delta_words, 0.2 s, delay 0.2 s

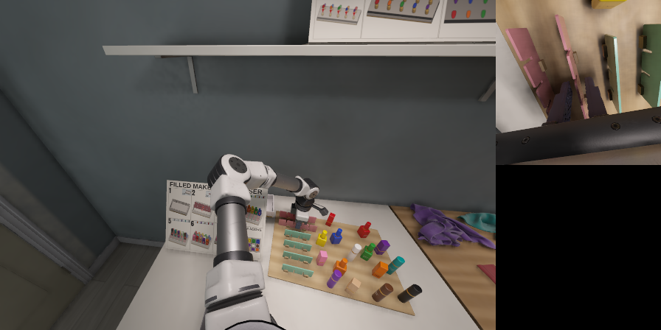R 233 667 477, 0 100 0, -24 0 -97, 20. Base. Camera 711, 0 57 82, 100 0 0

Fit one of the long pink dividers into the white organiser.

R down 2 tipaway 0 close 20 B500500500
